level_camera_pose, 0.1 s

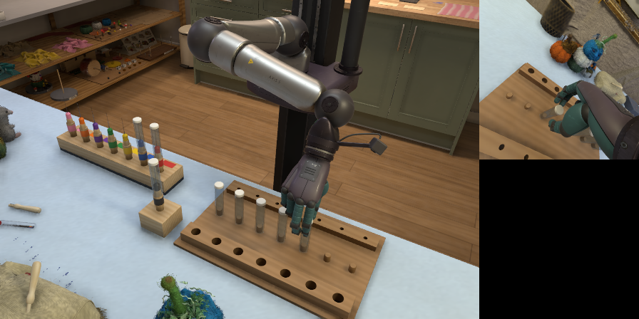R 145 576 581, 0 100 0, -51 0 -86, 36, tips 15 20 125, 23 71 125, 7 72 125, -10 40 66, -21 39 60. Base. Camera 666, 1 58 81, 100 -1 0
R536644395500600500449500414036t500500500i500500500m500500500r500500500l500500500 B500500500

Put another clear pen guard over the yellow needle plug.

R536647395500600500449500414028t500504500i500495500m500495500
